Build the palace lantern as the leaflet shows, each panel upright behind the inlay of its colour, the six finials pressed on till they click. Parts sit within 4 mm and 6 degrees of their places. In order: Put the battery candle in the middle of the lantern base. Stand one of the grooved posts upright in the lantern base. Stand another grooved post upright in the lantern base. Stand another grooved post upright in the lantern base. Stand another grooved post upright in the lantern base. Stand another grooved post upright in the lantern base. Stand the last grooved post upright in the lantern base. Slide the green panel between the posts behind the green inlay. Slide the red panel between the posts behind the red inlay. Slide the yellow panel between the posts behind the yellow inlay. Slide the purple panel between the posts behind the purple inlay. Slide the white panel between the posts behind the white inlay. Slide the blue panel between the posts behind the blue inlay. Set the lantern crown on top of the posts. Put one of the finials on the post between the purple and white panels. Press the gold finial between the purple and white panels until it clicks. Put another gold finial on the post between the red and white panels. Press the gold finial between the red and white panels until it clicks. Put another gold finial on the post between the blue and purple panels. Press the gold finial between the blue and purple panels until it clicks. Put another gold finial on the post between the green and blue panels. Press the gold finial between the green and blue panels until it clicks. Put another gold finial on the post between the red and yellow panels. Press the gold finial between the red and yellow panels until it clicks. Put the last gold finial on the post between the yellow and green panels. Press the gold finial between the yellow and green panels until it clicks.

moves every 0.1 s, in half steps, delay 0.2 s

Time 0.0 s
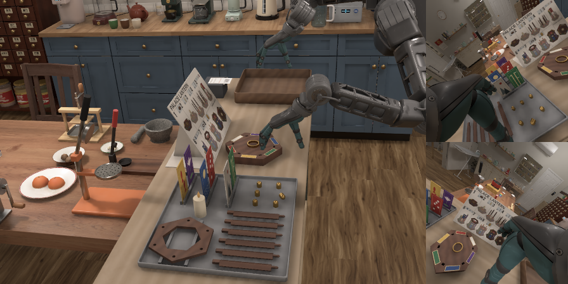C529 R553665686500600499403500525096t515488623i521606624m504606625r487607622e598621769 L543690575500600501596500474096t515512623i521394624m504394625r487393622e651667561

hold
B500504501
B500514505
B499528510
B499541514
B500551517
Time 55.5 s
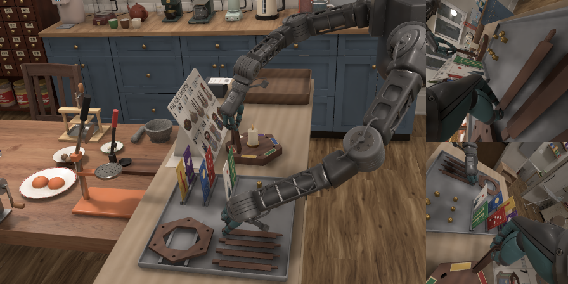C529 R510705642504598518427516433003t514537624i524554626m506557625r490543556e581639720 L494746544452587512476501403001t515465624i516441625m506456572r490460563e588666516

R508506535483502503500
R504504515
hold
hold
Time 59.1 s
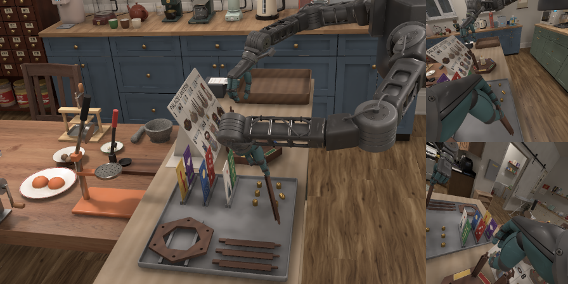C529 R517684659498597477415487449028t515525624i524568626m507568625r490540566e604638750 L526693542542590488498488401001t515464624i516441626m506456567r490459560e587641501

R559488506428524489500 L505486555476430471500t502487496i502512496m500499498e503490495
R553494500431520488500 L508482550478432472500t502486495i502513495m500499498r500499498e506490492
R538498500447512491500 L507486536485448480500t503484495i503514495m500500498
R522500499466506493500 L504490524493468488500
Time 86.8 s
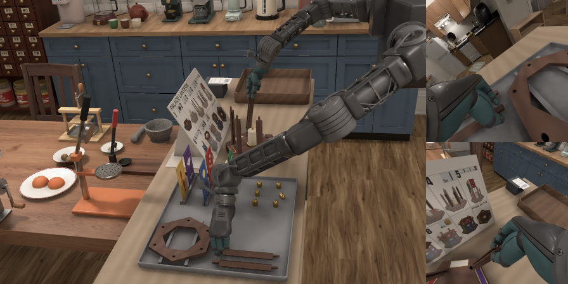C529 R531706708481588456472538588004t514535624i524554625m506554625r490543555e618629759 L488746521501600500524499597011t515471624i515435625m506457574r490460566e568648527

R497508496 Lt500497500i500504500
R500506496503500499500 Lt500497500i500504500
R494496484511500494500 Lt500497500i500505500
R488488468522500490500t500511497m500492496 Lt500496500i501505500
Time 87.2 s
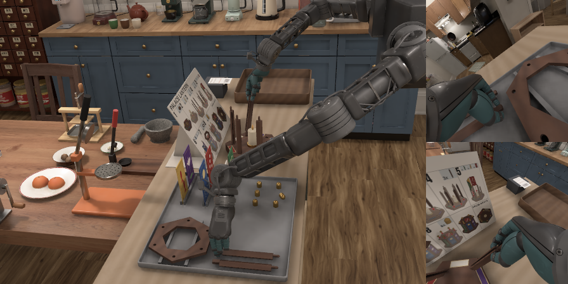C529 R531708707481588456472538588004t514535624i524554625m506554625r490543555e616629759 L487747521501600500524500597005t515467624i515438625m506457574r490460566e568648528

R479482450533500487500t500512496i499496498 Lt500498500i500501499
R477484441538500485500t501514495i499495498m499491495 Lt501497499i501505498m500500499r500500499
R473488435541500484500m499490495 Lt501496498i501506498m500500497r500500497
R475494435539500483500e404494402
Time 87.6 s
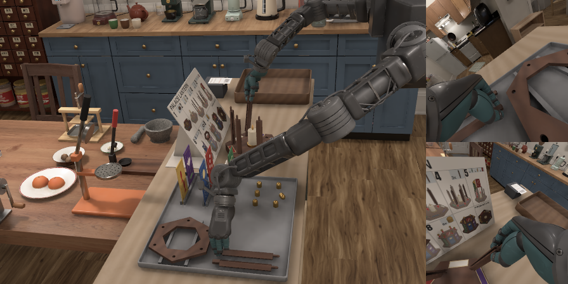C529 R528705702487594470474526593004t514535624i524554625m507554625r490543555e606629753 L487746521501600500524500597001t515465625i516440626m506457574r490460566e568648528

R482500450528500487500e432500420 Lt500495499m500500497r500500497
R488504468516500494500t500512497i499496499m499492496e462502449 Lm500500497r500499497
R495504487507500499500t500514496m499491496e484502477 Lm500500497
hold
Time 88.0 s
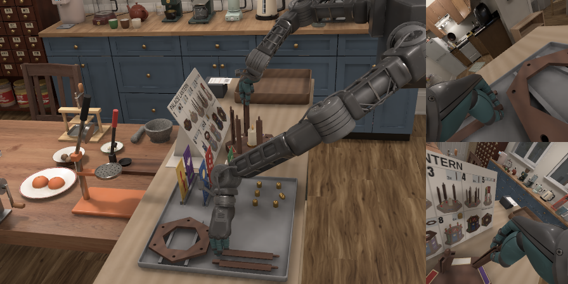C529 R524704691497600493476506597004t515535624i524554625m506554625r490543555e587629735 L487747521501600500524500597001t515465624i516442625m506457571r490460563e568648528

Ri498495498m500491495
hold
hold
hold
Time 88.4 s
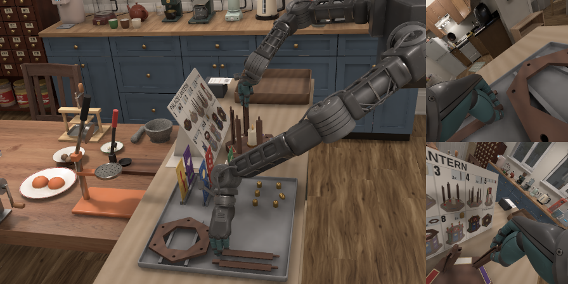C529 R523705688498600498476501597004t515535624i524554625m506554625r490543555e585629732 L487746521501600500524500597001t515465624i516441625m506456568r490459560e568648528

R500510500 L507462499500500496500
R500518500 L514424498498500490500e504448458
R499518497 L519406491497498488500e509438453
R501512498t500511497i499497499m499493497 L528408491497498488500
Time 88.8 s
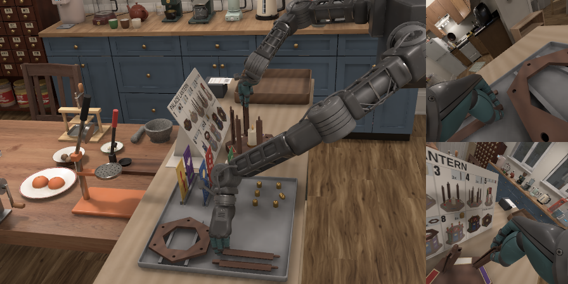C529 R523705689498600498476501597004t515535624i523554625m507554625r490543555e585629732 L488744521502600500524499597001t515465624i516442625m506456568r490459560e568646526

R502506501t500504499i500499500m499498499 L540412490496500485500
Rt500499500i500501500m500501500 L548416487496500485500
Rt500497500i500503500m500503500 L558424485498500486500
Rt500495500i500505500m501505500 L566432482498500486500
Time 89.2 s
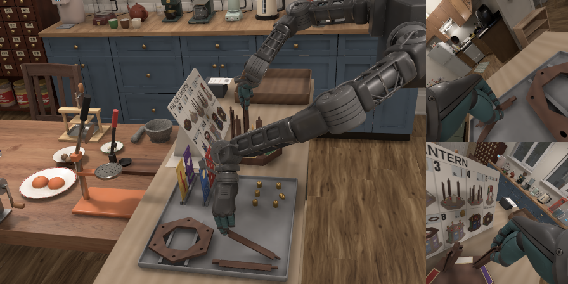C529 R523708688498600498476501597005t515534625i523554625m507554625r490543555e585630731 L494724519511599497524500597001t515465624i516442625m506456568r490459560e572634515

Rt500490500i500512500m500514500r500498504 L571436480496500485500e545464450
Rt500493500m500511500r500497506 L570438482497500488500e543466456
Rt501497500m499507500r500498508 L561436487498500490500
R501496498i500503500m499502500 L550434488499498493500
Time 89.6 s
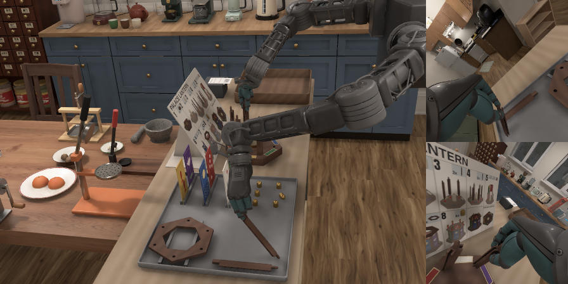C529 R523708688498600498476502597013t514530625i523558625m507558625r490543555e585631731 L506711516519598495524500597001t515465624i516442625m506456568r490459560e580627504

R500472500r500500504 L530444492
R500450500 L515462496
R499446502501500498500r500500502 L505480498t501495498i500504499m500500499r500500499
R500452500 L501490498
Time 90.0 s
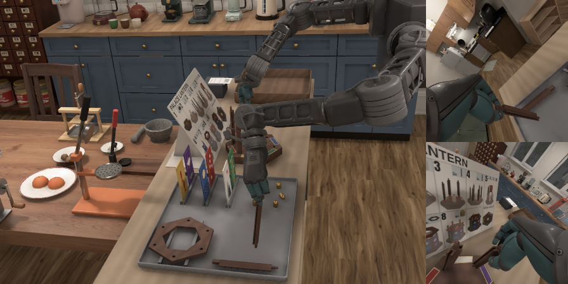C529 R523706688498600498476502597028t515525625i523568625m506568625r490541564e585630732 L519696513525597494524500597000t515465624i516442625m506456568r490459560e589622497

R500466500
R500480500
R500490500
hold
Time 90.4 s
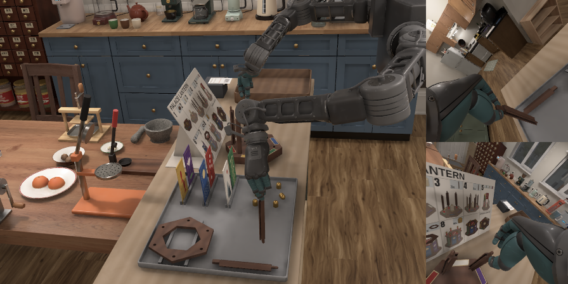C529 R523696688499600498476501597028t515526625i523568625m506568625r490541566e586626733 L520693513525597494524500597000t515464624i516442626m506456568r490459560e590621496

hold
hold
hold
R508472484479486517500e530484540 L514510513508534511500t501491497i501508497
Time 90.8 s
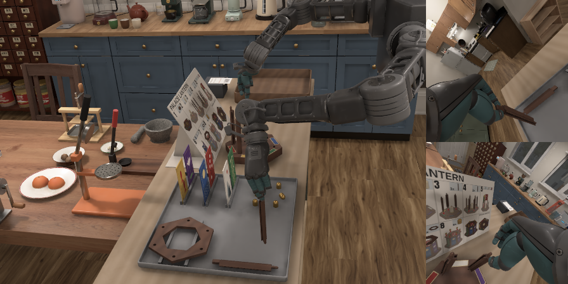C529 R523694688499600498476501597028t515526625i523568625m506568625r490541566e586625733 L520693513525597494524500597001t515464624i516441626m506456567r490459560e590621496

R514444469458472533500e563480578 L526518525515566520500t502486495i502513495m500499498r500499499
R525438465448466540500e584486590 L536522532518576524500t502485495i502514495m500500497r500499498
R524448463448464540500 L530520534518578524500m500500497r500499498
R524454463450462541500 L529516533515578525500m500499497r500499498
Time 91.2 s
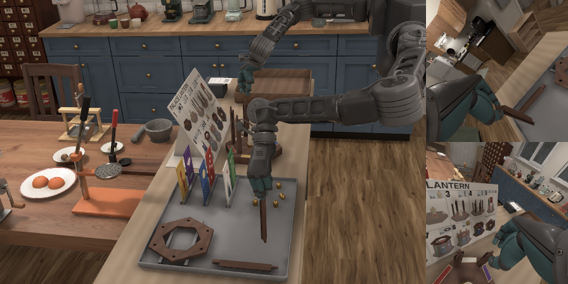C529 R523690685491599488469509595028t515526625i523568625m506568625r490541566e592623741 L521694514519598494540498592000t515464624i516442625m506456567r490459559e599621491

R526466463450458541500 L529514533512578526500r500499498
R525476465449456543500 L528514535510580527500
R521482468450456541500 L526512534507580528500
R519488469452456537500 L526512534504578529500
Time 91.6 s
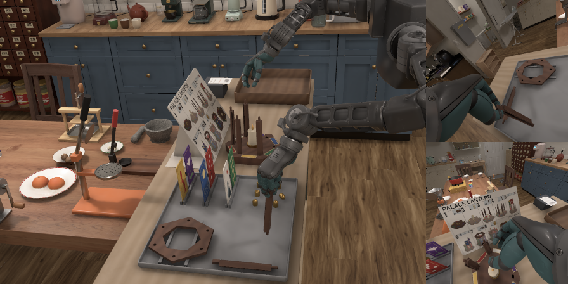C529 R529678675472578443435528571028t515526625i523568625m506568625r490541566e612625757 L528699523498600502587501549000t515463624i516442625m507455563r490457557e621622483

R515492472452456537500 L523510535504578530500
R512496475453456535500 L522508539503576532500
R509498476453454535500 L520506538504574535500
R505498476454454533500e479530488 L520504538503574537500
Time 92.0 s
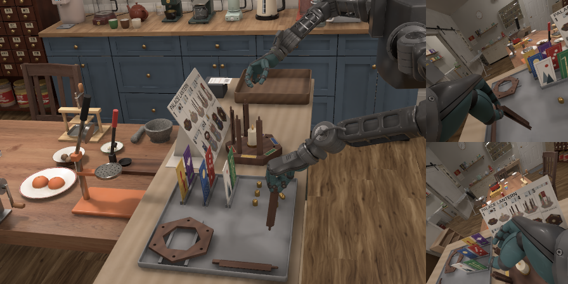C529 R533674667478544413410525535028t515526625i523568625m506568625r490541566e628630764 L532701531481598511598520493000t515463624i516442625m507455563r490457556e636620482

R502498477455458530500 L519502540505574537500e475496502
R501500483466466522500 L518500546508574539500e459504498
R498500490478478514500 L517498550509572542500
R500500496490490507500 L515496553513570543500
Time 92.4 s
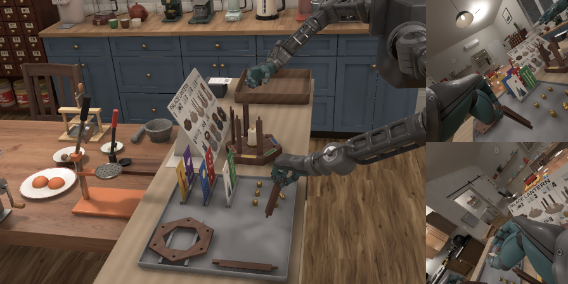C529 R535672662500513401400510501028t515526625i523568625m506568625r490541566e625636761 L536702539468591526577541450000t515463624i516442625m507455563r490457556e636619482

R499498497496496503500 L513494557517566543500
L512490563522562543500
L509482570529558542500
L508474579536550537500
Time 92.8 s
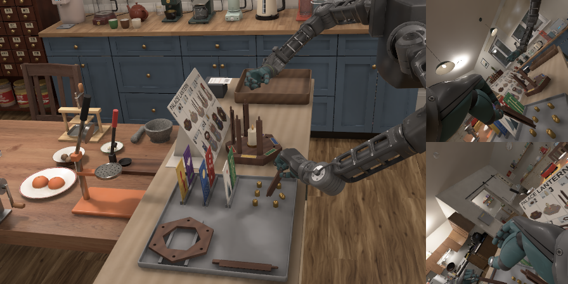C529 R536671660514499401401499486028t515526625i523568625m506568625r490541566e621639759 L540700553461573556518566427000t515463624i516442625m507455563r490457556e623623483

L505466588543542531500
L503458594546530519500
L503452598547518509500
L505446599546504495500
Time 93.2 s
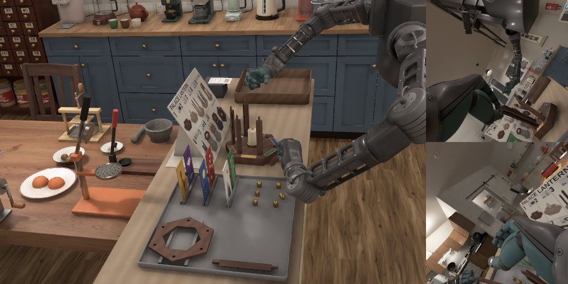C529 R536671659514499401401499486028t515526625i523568625m506568625r490541566e620639759 L542693570470544585473581448000t515463624i516442625m507455563r490457556e604631489

L505440597544494481500e468526525
L505436593541484468500e481520518
L506436587538478460500
L508450563528480464500
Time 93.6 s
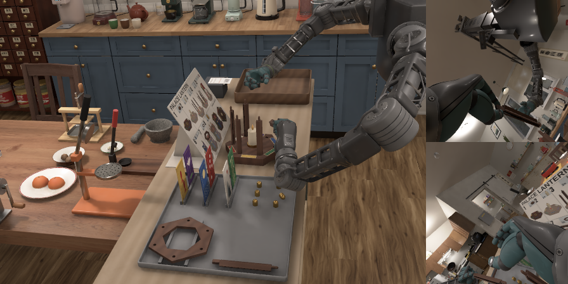C529 R536671660514499401401499486028t515526625i523568625m506568625r490541566e620639759 L543680592475513596473594480000t515463624i516442625m507455563r490457556e594638496

L506468540516486474500
L500484518509492486500
R500500500 L501494507504498495500
L502498501
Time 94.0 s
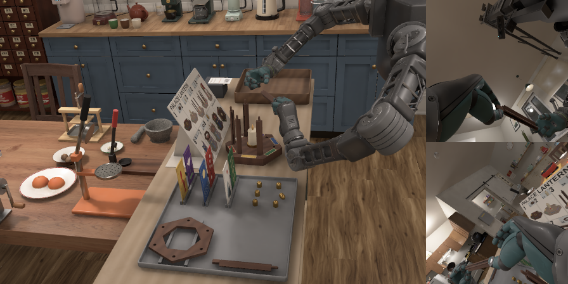C529 R536671660514499401401499486028t515526625i523568625m506568625r490541566e620639759 L543669607464501593499600498000t515463624i516442626m507455563r490457556e593642498

hold
hold
hold
R494516484485494493500
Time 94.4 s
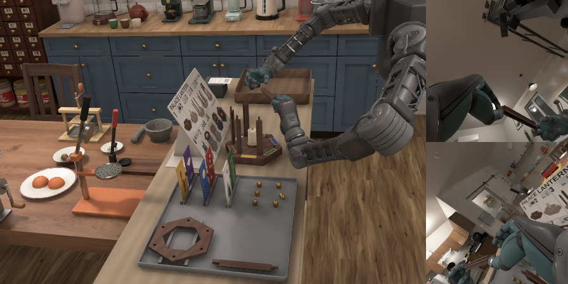C529 R536671660514499401401499486028t515526625i523568625m506568625r490541566e620639759 L543668607463500593501600500000t515463624i516441626m507455563r490457556e593642498

R489528466473488487500 Lt502487496i503515495
R492520455478490490500
R501504456489496495500
R505496460
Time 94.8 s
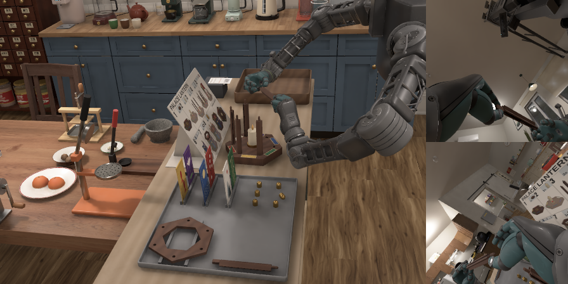C529 R535673658517492402401502483028t515526625i523568625m506568625r490541566e616644755 L543668608463500593501600500000t515463624i516441626m507455563r490457556e593642498

R509496462
R507496470
R504496482t500506500i500496500m500495500
R502498492
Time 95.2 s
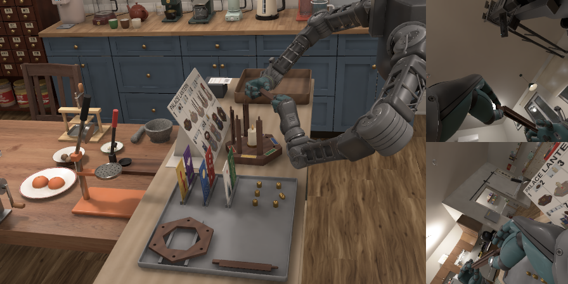C529 R535674648519484403402504480028t515526625i523568625m506568625r490541566e613648752 L543668607463500593501600500000t515463624i517442626m507455563r490457556e593642498

Rt500506500i500496500m500495500
Rt500505500i500496500m500495500
Rt500505500i500496500m500495500
Rt499505500i500496500m500495500
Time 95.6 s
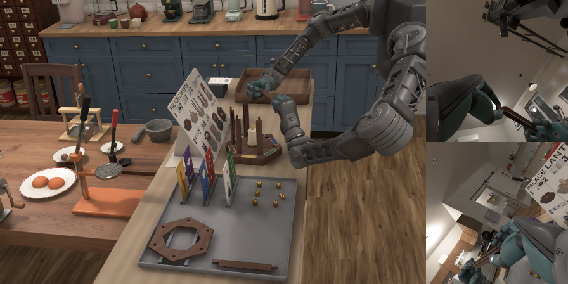C529 R536673645519484403402504480019t515531625i523565625m506564625r490541566e612648751 L543668607463500593501600500000t515463624i517442626m507455563r490457556e593642498

Rt500506500i500496501m500495500
Rt500506499i500496500m500495499
Rt500500499i500494500m500500499
Rt500505499i500498499m500498499
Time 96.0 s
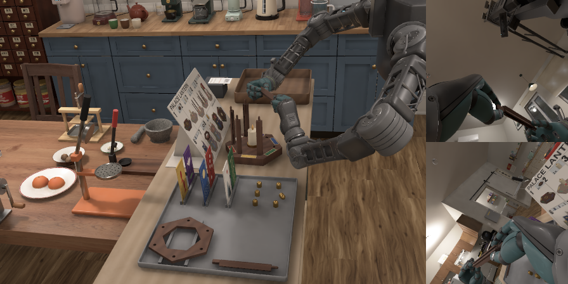C529 R536673645519484403402504480009t515536625i523560625m506559626r490541566e612648751 L543668607463500593501600500000t515463624i517442626m507455563r490457556e593642498

Rt501511497i499496498m500496498r500500499
Rt502518495i499495498m500493498r500500497 Lt503487495
Rt502515495
Rt501513496r500500497
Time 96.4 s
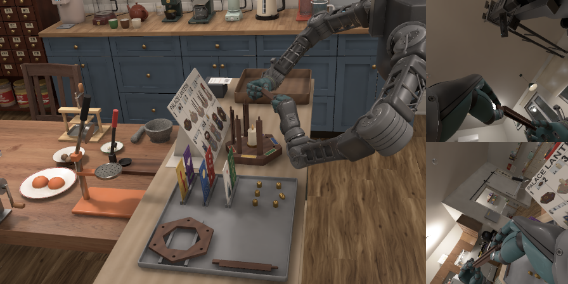C529 R536673645519484403402504480006t515536625i524557626m506558625r490541566e612648751 L543668607463500593501600500000t515463624i517442626m507455563r490457556e593642498

Ri498493498m499493497r500500497
hold
Rr500500497
Lt502490497i501511496
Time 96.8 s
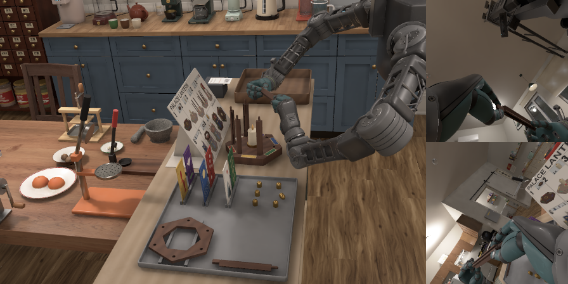C529 R536673645519484403402504480004t515538625i524558626m507557626r490541562e612648751 L543668607463500593501600500000t516463624i517442626m507455563r490457556e593642498

Rr500501497 Lt501497499i500504499
Lt500501500i500499500
Lt500503500i500497500
Rr500501498 Lt500505500i500495500
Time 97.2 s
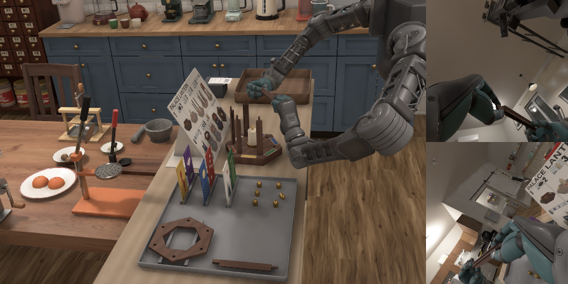C529 R536673645519484403402504480004t515538625i523558626m506557626r490541559e612648751 L543668607463500593501600500001t516464624i517442626m507455563r490457556e593642498

Lt500506500i499494499m500502503r500502504
Li499496499m500501504r500501505
Lm500501508r500501505
Lt499501500i499500500m500502505r500501505
